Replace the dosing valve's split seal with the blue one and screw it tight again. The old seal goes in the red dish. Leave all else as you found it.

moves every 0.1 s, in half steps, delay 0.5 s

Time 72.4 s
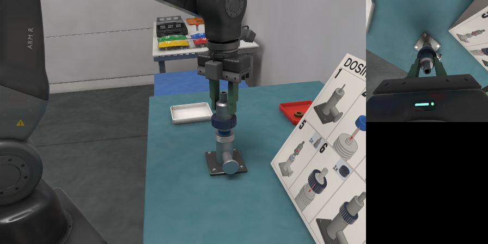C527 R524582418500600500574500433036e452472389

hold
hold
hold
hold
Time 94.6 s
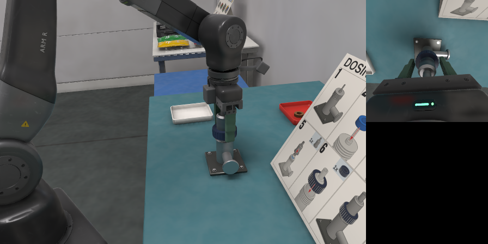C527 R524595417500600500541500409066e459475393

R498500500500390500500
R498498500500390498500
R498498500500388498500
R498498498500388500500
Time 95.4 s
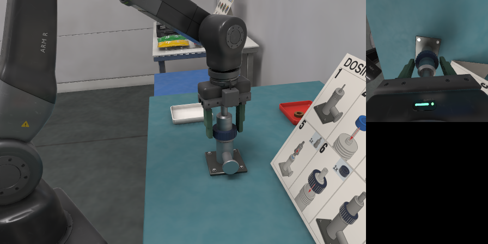C527 R524594418500600500588500547066e458475393

R498498498500416498500
R498498498500444498500
R498498500500472500500
hold
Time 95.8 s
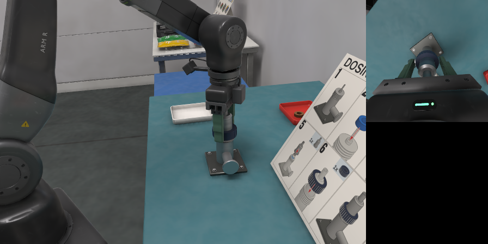C527 R524595418500600500525500597066e459475394

hold
R498500498500500500490
R498500498500500500490
R498500498500504500500
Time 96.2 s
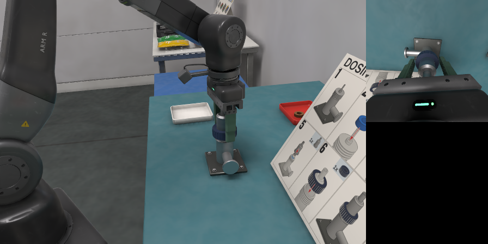C527 R524594418500600500471500596056e458475393

R498500500500528500500
R498500500500556500500
R498500500500582500500
R498500498500598500500
R498500498500604500500
R498500498500606500500
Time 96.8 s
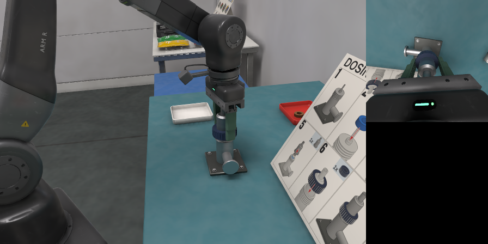C527 R524594418500600500471500596056e458475393

R498500498500606500500
R498500498500604500500
R498500498500604500500
R498500498500606500500
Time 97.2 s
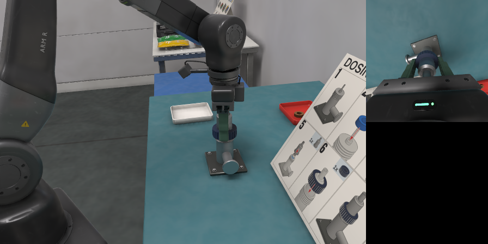C527 R524595418500600500534500594056e458475393

R498500498500606500500
R498500498500606500500
R498500498500606500500
R498500498500606500500
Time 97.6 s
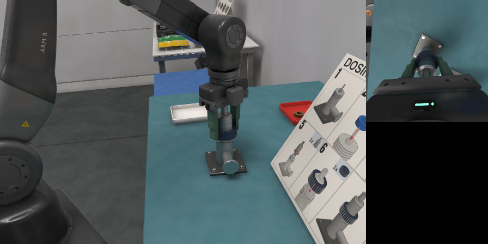C527 R524595418500600500590500543056e459475394

R498500498500606500500
R498500498500606500500
R498500498500606500500
R498500498500606500500
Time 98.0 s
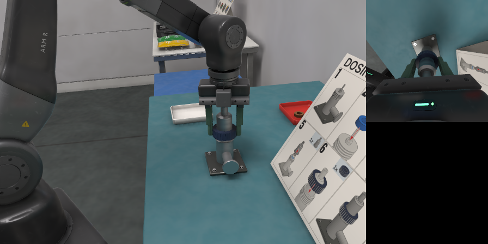C527 R524595418500600500597500476056e459475394

R498500498500604500500
R498500498500604500500
R498500498500606500500
R498500498500606500500
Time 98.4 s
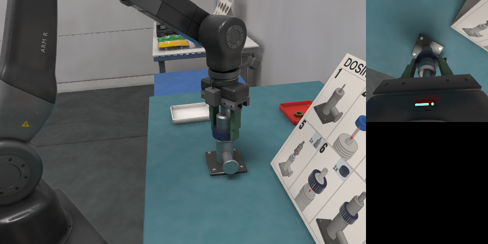C527 R524595418500600500544500410056e459475394

R498500500500606500500
R498500500500606500500
R498500500500606500500
R498500500500604500500
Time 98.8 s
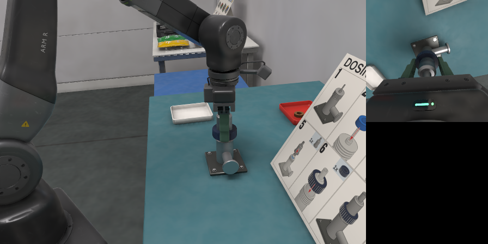C527 R524595418500600500468500405056e459475394

R498500500500596500500
R498500500500584500500
R498500498500580500500
R498500498500572500500
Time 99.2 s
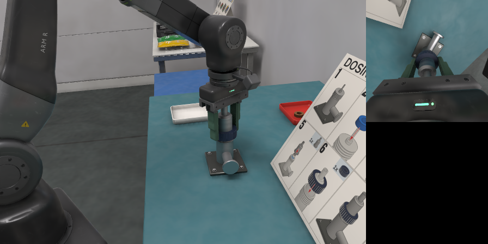C527 R524595418500600500411500455056e459475394

R498500498500566500500
R498498498500560500500
R498498498500550498500
R498498498500542500500
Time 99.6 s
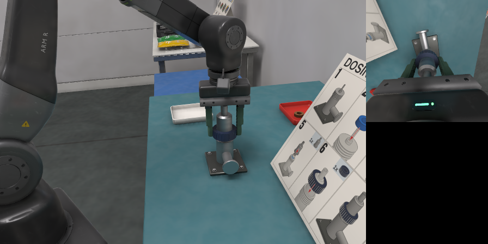C527 R524595418500600500402500519056e459475394

R498498500500528500500
hold
hold
R498498498500506500518
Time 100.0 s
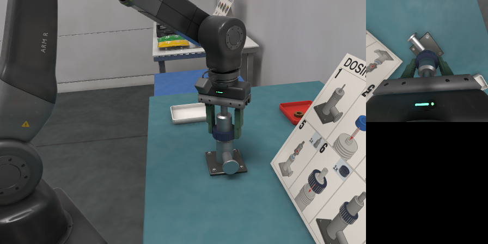C527 R524595418500600500419500558056e459475394

hold
hold
hold
hold
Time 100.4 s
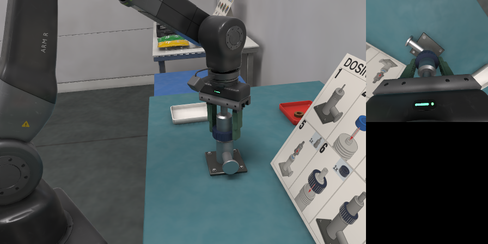C527 R524595418500600500426500568056e459475394

hold
R498498500
R498488500
R498472500
R498448500
R498426498
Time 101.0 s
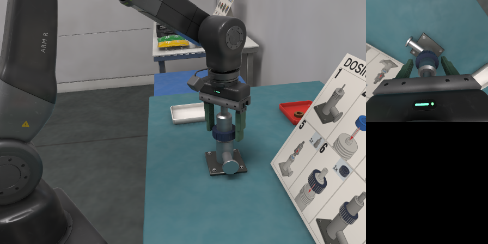C527 R524595417500600500428500569074e459475394

R498406498
R496398498
R486402495500494500500
R475414488500486500516
